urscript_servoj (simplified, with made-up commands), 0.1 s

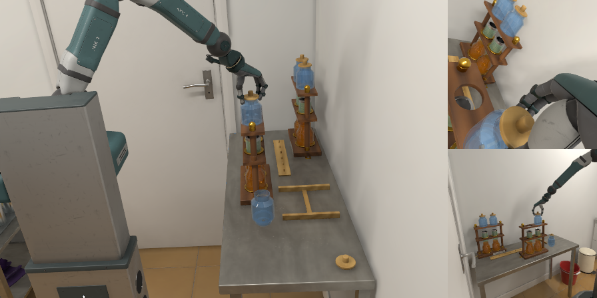R joints 57 25 108 10 1, 393 -475 378, 2 0 -100, 54 -84 1, 50, tips 14 13 124, 24 79 125, 7 77 125. Torso joints 781. Base. Camera -968 -463 847, 90 6 -43, 3 -100 -9
servoj([0.9863, 0.4336, 1.8784, 0.1723, 0.0188])
rq_move(122)
set_thumb([0.014, 0.013, 0.124])
set_index([0.024, 0.079, 0.125])
set_middle([0.007, 0.077, 0.125])
set_torso([0.781])
set_base([0.000, 0.000, 0.0000])

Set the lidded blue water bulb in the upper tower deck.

servoj([0.9856, 0.3846, 1.8553, 0.2419, 0.0194])
rq_move(72)
set_thumb([0.015, 0.004, 0.124])
set_index([0.024, 0.089, 0.125])
set_middle([0.007, 0.088, 0.125])
